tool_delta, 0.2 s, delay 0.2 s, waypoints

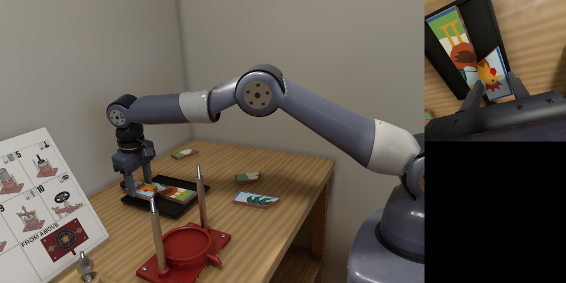R -232 419 804, -1 99 13, -55 10 -83, 52. Base. Camera 476, -3 35 94, 100 8 0

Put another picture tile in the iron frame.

R501501511499501500490 B501500500
